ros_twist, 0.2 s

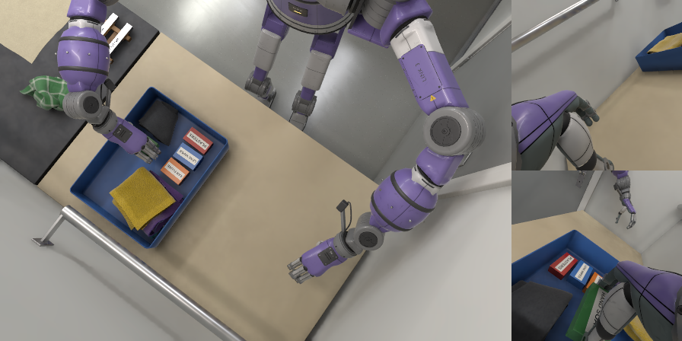R 503 -267 96, 0 0 -100, 22 98 0, 87, tips 15 -7 125, 20 98 127, 4 92 126, -13 92 121. L 620 270 126, 22 -14 -97, -81 52 -26, 66, tips 15 -6 124, 21 -87 125, 4 -87 125, -13 -87 122. Base. Camera 615 128 1302, -14 -6 -99, -40 92 0

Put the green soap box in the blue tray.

right_twist: {linear: {x: 0.000, y: 0.002, z: -0.084}, angular: {x: 0.00, y: 0.00, z: 0.00}}
right_gripper: {position: 0.072}
right_thumb: {thumb_x: 0.000, thumb_y: 0.000, thumb_z: 0.000}
right_index: {index_x: 0.000, index_y: 0.000, index_z: 0.000}
right_middle: {middle_x: 0.000, middle_y: 0.000, middle_z: 0.000}
right_ring: {ring_x: 0.000, ring_y: 0.000, ring_z: 0.000}
left_twist: {linear: {x: 0.000, y: 0.000, z: 0.000}, angular: {x: 0.00, y: 0.00, z: 0.00}}
left_gripper: {position: 0.067}
left_thumb: {thumb_x: 0.000, thumb_y: 0.000, thumb_z: 0.000}
left_index: {index_x: 0.000, index_y: 0.000, index_z: 0.000}
left_middle: {middle_x: 0.000, middle_y: 0.000, middle_z: 0.000}
left_ring: {ring_x: 0.000, ring_y: 0.000, ring_z: 0.000}
cmd_vel: {linear: {x: 0.000, y: 0.000}, angular: {z: 0.00}}
